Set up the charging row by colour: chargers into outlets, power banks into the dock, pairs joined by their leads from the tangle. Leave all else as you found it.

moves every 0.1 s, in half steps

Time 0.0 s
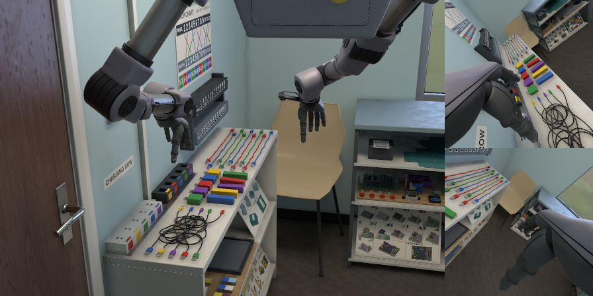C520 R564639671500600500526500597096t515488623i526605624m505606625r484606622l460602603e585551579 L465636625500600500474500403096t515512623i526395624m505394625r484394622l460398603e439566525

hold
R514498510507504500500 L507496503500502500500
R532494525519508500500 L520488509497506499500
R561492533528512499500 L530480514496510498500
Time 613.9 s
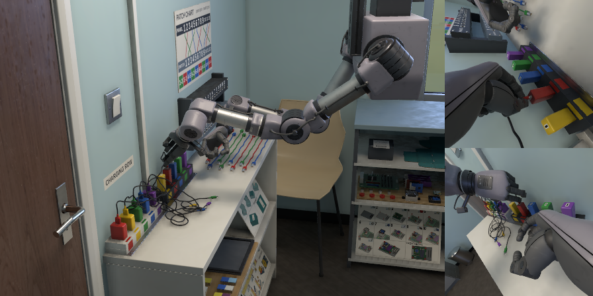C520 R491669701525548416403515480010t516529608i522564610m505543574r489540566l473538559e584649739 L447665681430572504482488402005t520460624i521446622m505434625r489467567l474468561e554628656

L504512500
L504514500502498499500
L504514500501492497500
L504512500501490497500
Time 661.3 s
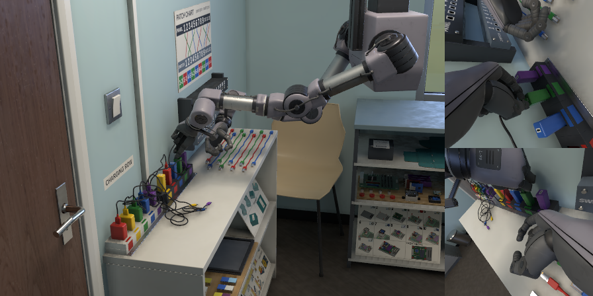C520 R496672718540550423409535476010t516529609i522564609m505543574r489540566l473538559e581646762 L454668708439578490498485401000t520464624i521450619m505458613r489467567l474468561e559616687

L501498497
hold
L500498500
hold
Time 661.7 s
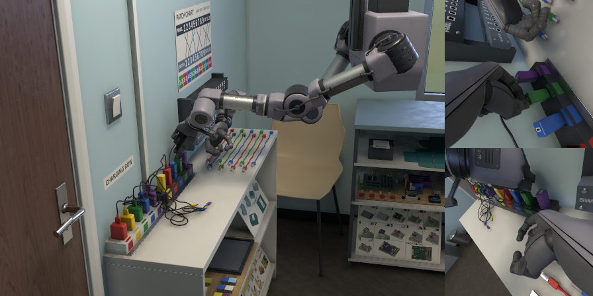C520 R496672718540550423409535476010t516529609i522564609m505543574r489540566l473538559e581646762 L454668708439579490497485401000t521464624i521450620m505458613r489467567l474468561e559616687

hold
hold
hold
L498496501
hold
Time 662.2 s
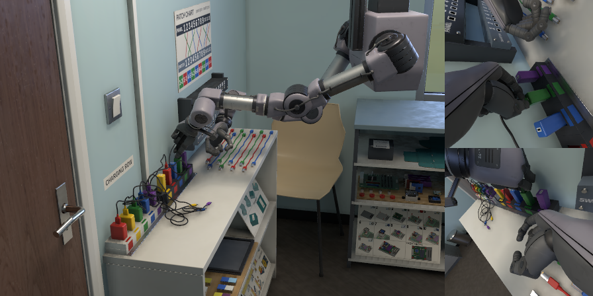C520 R496672718540550423409535476010t516529609i522564609m505543574r489540566l473538559e581646762 L454667708439578490497485401000t521464624i521450620m505458613r489467567l474468561e559616687

L498498501
hold
hold
L500502500
L500504500
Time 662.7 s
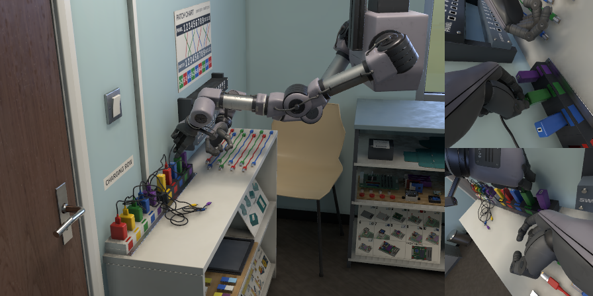C520 R496672718540550423409535476010t516529609i522564609m505543574r489540566l473538559e581646762 L454667708439579490497485401000t521464624i521450620m505458613r489467567l474468561e559615687

L500504500
hold
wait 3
L502502499
hold
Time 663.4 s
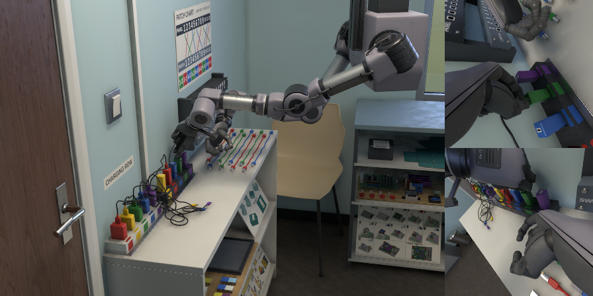C520 R496672718540550423409535476010t516529609i522564609m505543574r489540566l473538559e581646762 L454668708439578490498485401000t521464624i521450620m505458613r489467567l474468561e559615687

hold
hold
Lt500503499i501485504m500481512
Lt500515499i501484503m500478512
L500504500t500520499i501484503m500477511
